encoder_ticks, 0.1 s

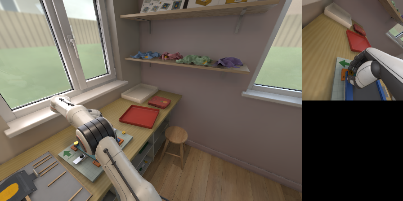R joints -7 47 54 -71 109 72, 756 -48 866, -1 0 -100, -11 -99 0, 16, tips 21 47 176, 34 85 177, 8 84 177, -14 57 89, -30 57 79. Torso joints 359. Base. Camera 9 95 1452, 64 -59 -49, -68 -73 0
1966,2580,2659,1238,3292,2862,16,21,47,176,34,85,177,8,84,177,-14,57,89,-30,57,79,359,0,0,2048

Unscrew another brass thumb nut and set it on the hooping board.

1966,2579,2658,1238,3293,2861,1,23,62,172,32,78,175,8,78,175,-14,58,85,-30,58,76,359,0,0,2048
